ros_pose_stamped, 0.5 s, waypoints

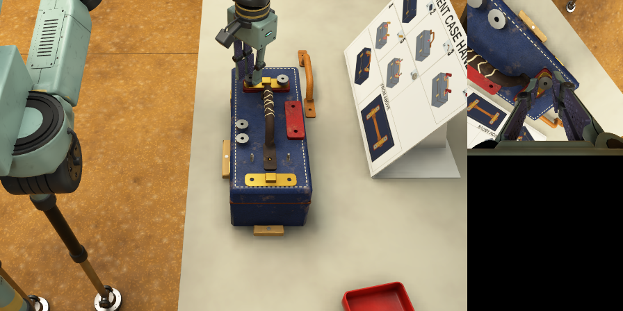R 609 219 972, 0 0 -100, -64 77 0, 23. Base. Camera 521 -525 1639, 4 62 -78, 100 -8 -1
pose: {position: {x: 0.6092, y: 0.2195, z: 0.9721}, orientation: {x: 0.340, y: -0.940, z: 0.000, w: 0.002}}
gripper: {position: 0.0225}
base: {forward: 0.0000, left: 0.0000, turn_left: 0.000}

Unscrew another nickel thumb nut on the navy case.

pose: {position: {x: 0.6103, y: 0.2199, z: 0.9721}, orientation: {x: 0.780, y: -0.626, z: 0.001, w: 0.002}}
gripper: {position: 0.0176}
